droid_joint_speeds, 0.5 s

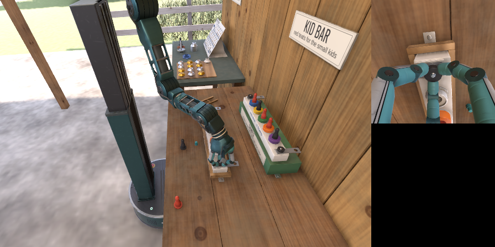R joints 59 16 81 13 -60 159, 331 -381 71, 0 1 -100, -75 66 1, 19, tips 0 -17 151, 14 8 151, -17 10 152. Torso joints 840. Base. Camera 156 -908 747, 5 77 -64, 99 -11 -5

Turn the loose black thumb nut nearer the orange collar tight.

[0.00, -0.01, 0.01, -0.02, 0.01, 0.05, 0.92, 0.000, -0.075, 0.055, 0.086, 0.042, 0.084, -0.092, 0.050, 0.096, 0.000, 0.000, 0.000, 0.000]
